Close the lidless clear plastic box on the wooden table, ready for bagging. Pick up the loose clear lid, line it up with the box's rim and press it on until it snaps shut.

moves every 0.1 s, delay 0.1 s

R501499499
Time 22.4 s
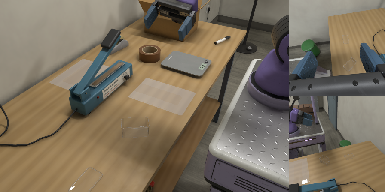C539 R513570405449547427416492553094e601466421

R496503495501500499500
R489510488502500499500
R481518480502500498500
R474525473503500496500
R471528470504500496500
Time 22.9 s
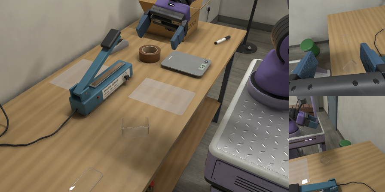C539 R507576399451550429416493553094e594467421

R471530470505500496500
R471532471505500496500
R472533472504500497500
R473534472504500497500
R473535473504500497500
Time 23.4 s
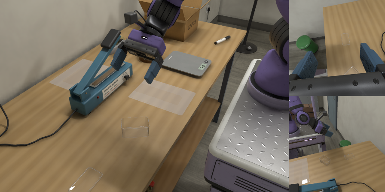C539 R490594384456559433415495552094e569474420

R474536473504499497500
R474537474504500496483
R475536475503500497500
R476537475503500497500
R476538476504500497500
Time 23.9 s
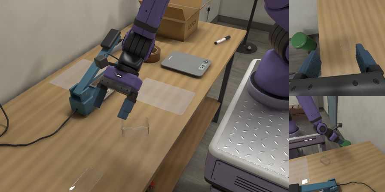C539 R475615370460566436414497551077e545487414

R476539476504500497500
R477538477503500497500e468533480
R477539478503500498500
R478538479503500498500
R480534481503500498500
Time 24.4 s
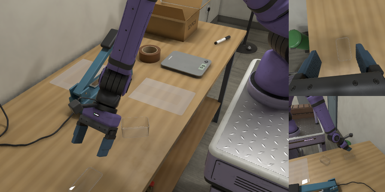C539 R462637357465572441414499550077e526506405

R485527485503500498500
R489521489
R494512494
R498504498
R500499500
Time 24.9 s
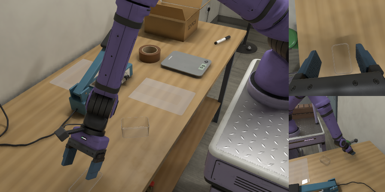C539 R455649351467575443414500550077e517519400

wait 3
R501498500
R502497500
hold
hold
R501501501
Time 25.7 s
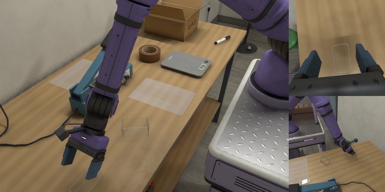C539 R455649351467575443414500550077e517519399

R501509502
R501519503
R500531503501501499500
R500538503
R500531501500500500500
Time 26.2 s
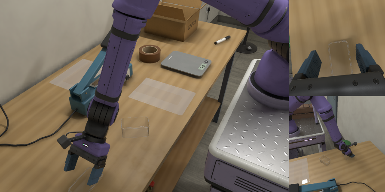C539 R455659352467576444414500551077e513525398

R500519499
R501509498
R501502499
hold
hold
R501499501500500500470
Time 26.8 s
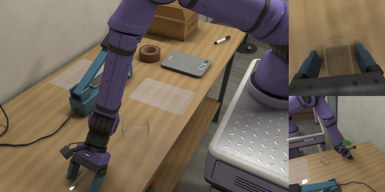C539 R455667352467576444414500551077e509533396

hold
hold
hold
R502497500
R503488503500502500500
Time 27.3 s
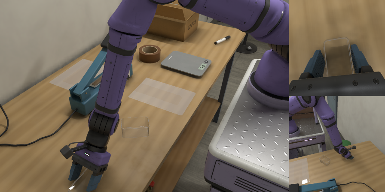C539 R455667352467576444414500551059e509533396

R505476506500505500500
R507465512499508500500
R511460518499511500500
R516468527498514500500
R521481533498516500500
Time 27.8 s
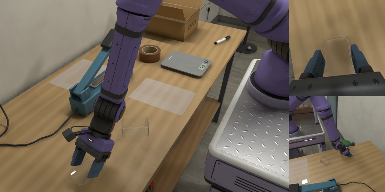C539 R458654357461575447421501561059e516520397

R522490538498517500500
R523492539498517500500
R524493540499517500500
R524493540499517500500
R523492539498516500500
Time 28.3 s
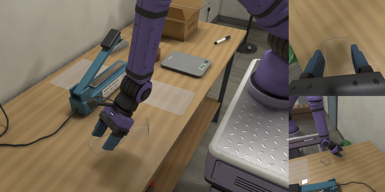C539 R470647378446573459444504582059e524509396

R524492539498516500500
R524492539498517500500
R523493539499517500500
R522493537499516500500
R520493532499514500500
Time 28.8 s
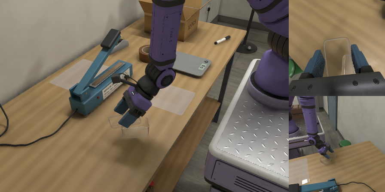C539 R482643399435572476472507596059e528504400

R515495524499511500500
R511496517499508500500
R507498509
hold
R500499500
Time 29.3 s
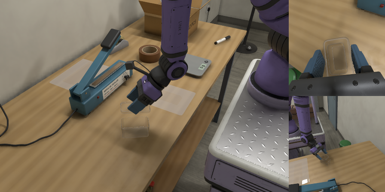C539 R490641411432572487490509599059e530501404

hold
hold
hold
R501500499
hold
R501499499
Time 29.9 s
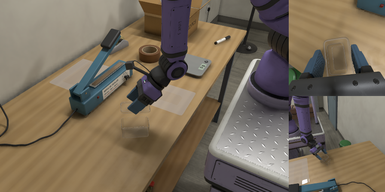C539 R489641411432572487490509599059e530501404

hold
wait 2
R502507497e493510486
R502516494e487520474
R502519493500500501500e485525470
R502518494e487526469
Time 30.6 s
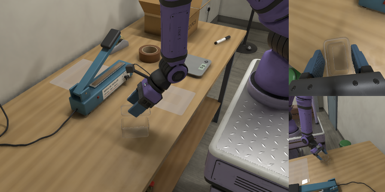C539 R490644410432572486489509599059e527505398

R502517495e489524471
R500515497e491522475
R500511498e494516483
R500506498e497509490
R499502498e499505493
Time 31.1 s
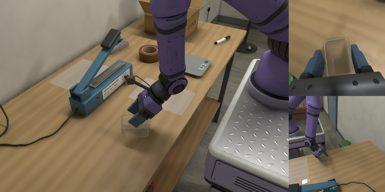C539 R490654407431571486489509599059e522518384

R499500498e501502493
R499499497e502502490
R499499497501500500500e504503485
R499501498503500499500e507507473
R500503498505500498500e510511463
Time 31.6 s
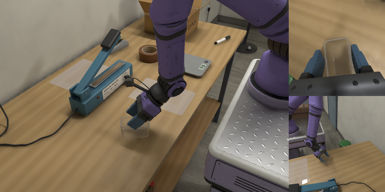C539 R489654406432572487489508599059e523519379

R500503497506501498500e512512463
R500502497506501498500e511510468
R500502499e506508481
Re501505493
R501501500
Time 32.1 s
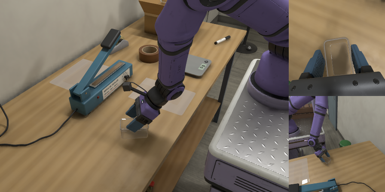C539 R488656405434575493490500600059e527524363

hold
hold
R501504500
R501506499e497510494
R500508499e497513491
R500509499e497513492
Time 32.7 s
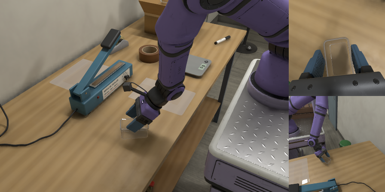C539 R488656406434575493490500600059e527525362

Re496512495
hold
R500505500
R500501500
hold
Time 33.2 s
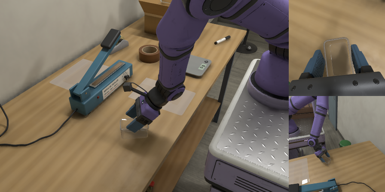C539 R488656406434575493490500600059e528526360

R501501500
hold
hold
R501499500500500500500
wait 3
R501499500500500500515
hold
hold
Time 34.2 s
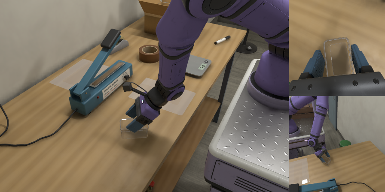C539 R488656406434575493490500600069e528526360

hold
R501496500500500500520
R501487500
R501477500
R501467499
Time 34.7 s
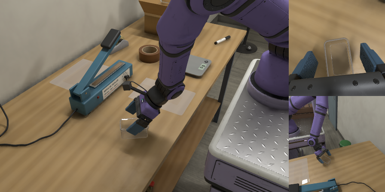C539 R488654406434575494490500600094e529524361

R501462499
R501462500
R501468500
R501475500
R501483500e513485506
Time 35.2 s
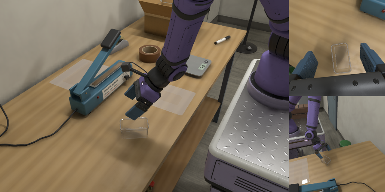C539 R488636405434575493490500600094e542504368

R501492500e506494502
Re502499500
hold
hold
hold
